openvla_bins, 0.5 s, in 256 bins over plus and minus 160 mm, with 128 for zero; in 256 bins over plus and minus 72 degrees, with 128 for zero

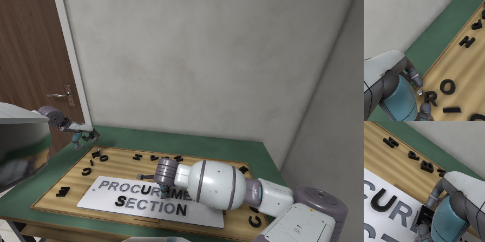R -77 320 779, -7 88 46, 9 -46 88, 23, tips 25 28 133, 25 88 135, 9 55 79. L -530 139 932, -5 89 45, -54 36 -76, 23, tips 24 -28 134, 25 -88 135, 9 -54 93. Base. Camera 689, 5 -89 -46

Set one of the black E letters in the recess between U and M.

128 136 131 128 129 128 17 128 128 128 128 128 128 128 128 128 128 128 128 128 128 128 49 128 128 128 128 128 128 128 128 128 128 128 128
